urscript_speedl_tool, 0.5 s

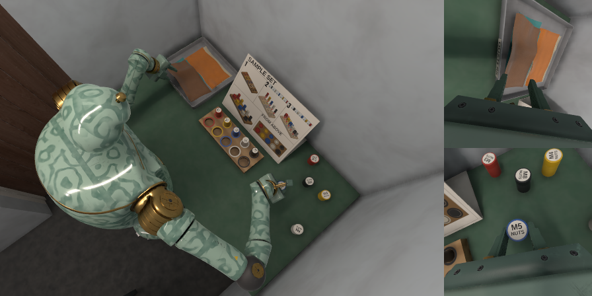R 242 1104 220, 52 82 24, 43 -1 -90, 41. L -253 1025 745, 41 85 32, 69 -52 50, 45. Base. Camera 1164, -1 94 34, 100 1 0

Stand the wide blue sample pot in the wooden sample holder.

speedl(in_tool([-0.017, -0.089, -0.069, 0.05, 0.00, -0.08]), a=5) # right
rq_move(169) # right
speedl(in_tool([0.000, 0.000, 0.000, 0.00, 0.00, 0.00]), a=5) # left
rq_move(151) # left
set_base([0.000, 0.000, 0.000])
